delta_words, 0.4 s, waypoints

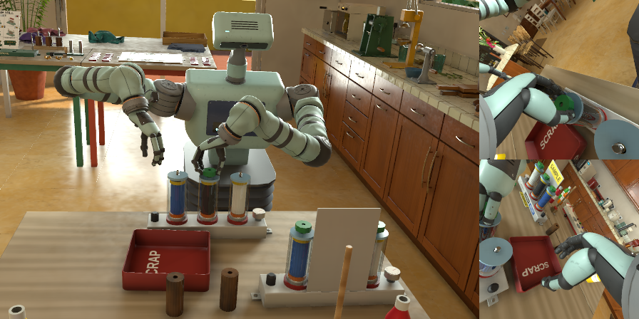R -192 467 1166, 1 100 0, 61 -1 -79, 48, tips 13 9 104, 20 70 105, 5 69 106. L -46 529 1242, 1 100 0, 97 -1 -24, 28, tips 17 -20 104, 20 -60 105, 5 -60 105. Base. Camera 1518, 2 37 93, 100 -7 0

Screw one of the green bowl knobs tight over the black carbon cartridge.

R right 0 tipaway 0 open 1t500499500i500500500m500500500 L left 1 near 1 cw 8 tipleft 1 open 7t498504500i500496500m500495500 B500500500
